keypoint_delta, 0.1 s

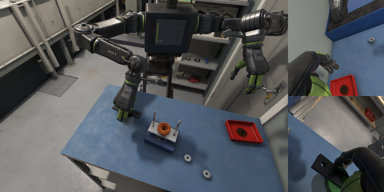R -61 505 354, -9 99 5, -39 1 -92, 51, tips 15 13 125, 23 78 126, 6 79 125, -9 41 57, -21 41 51. L 390 366 408, 1 100 0, -16 0 99, 70, tips 15 -5 125, 24 -89 125, 6 -89 125, -10 -40 66, -21 -39 60. Base. Camera 639, 2 74 67, 100 -2 0

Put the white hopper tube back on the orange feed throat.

R504445497494500487506500514t500514499i499495499m500493499r499501500l500500500 L500501499501499497500500505t500500500i500500500m500500500r500500500l500500500 B500500500
